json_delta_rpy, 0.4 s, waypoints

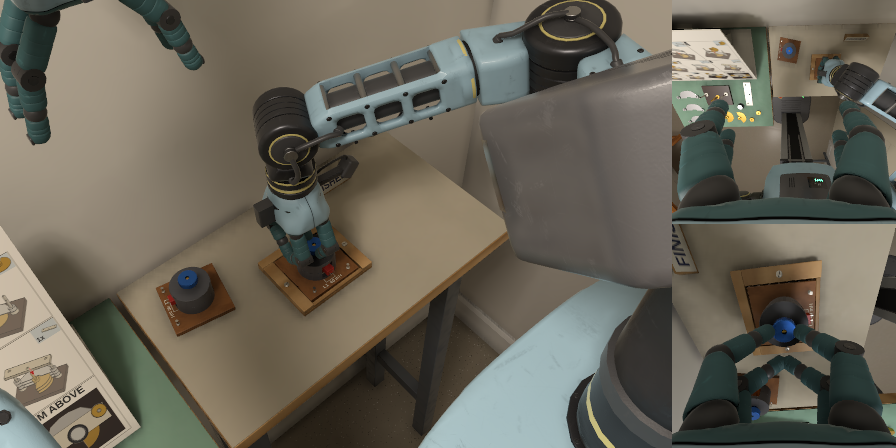R 496 -76 66, 0 0 -100, -100 6 0, 18, tips 19 -17 130, 19 17 131, -19 5 126, -19 -5 126. L 486 86 446, 0 0 -100, 0 -100 0, 112, tips 19 66 131, 19 -66 131, -19 -66 131, -19 66 131. Base. Camera 46 187 765, 51 -36 -78, -62 -78 -4

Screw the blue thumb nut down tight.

{"right": {"position": {"x": 3.7, "y": -0.8, "z": 0.3}, "rotation": {"roll": 0.0, "pitch": -0.1, "yaw": -10.4}, "grip": 0.03, "thumb": {"thumb_x": -0.2, "thumb_y": 31.4, "thumb_z": -17.7}, "index": {"index_x": 0.0, "index_y": -45.0, "index_z": -33.0}, "middle": {"middle_x": 0.0, "middle_y": -30.3, "middle_z": -23.9}, "ring": {"ring_x": 0.0, "ring_y": 30.8, "ring_z": -24.9}}, "left": {"position": {"x": -0.2, "y": -0.2, "z": 0.1}}, "base": {"forward": 0.1, "left": 0.0, "turn_left": 0.0}}
